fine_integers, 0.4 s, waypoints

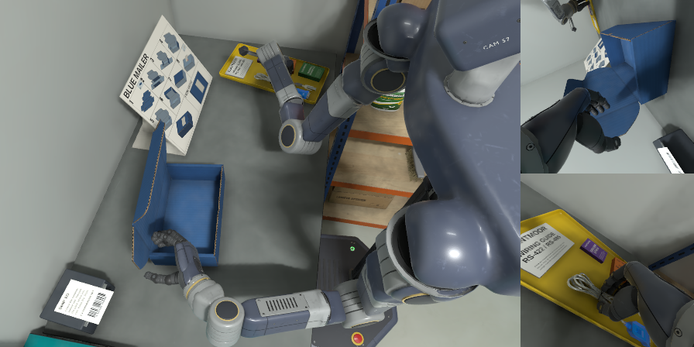R 315 -599 820, 0 -1 -100, -29 -96 1, 19, tips 15 26 125, 21 58 126, 4 62 125, -13 62 122, -28 60 109. L 548 153 973, 94 -9 -32, 10 100 1, 59, tips 15 -10 125, 21 -84 125, 4 -84 125, -13 -85 122, -27 -87 109. Base. Camera 302 390 1760, 3 -52 -85, -100 -8 1
31548,-59881,82020,30989,-4596,-45,1914,1526,2593,12466,2116,5838,12551,443,6175,12491,-1333,6228,12243,-2778,5957,10929,54753,15285,97273,959,18946,-614,5943,1470,-964,12463,2119,-8418,12544,383,-8397,12528,-1252,-8474,12159,-2728,-8696,10932,0,0,0

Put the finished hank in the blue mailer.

31526,-59867,82790,31004,-4619,-39,39,1765,5655,11394,2016,4338,11951,443,5475,12192,-1174,5767,12002,-2763,5658,10919,54761,15296,97269,959,18950,-613,5947,1476,-974,12465,2117,-8436,12544,386,-8413,12531,-1206,-8511,12147,-2732,-8709,10929,2,0,1
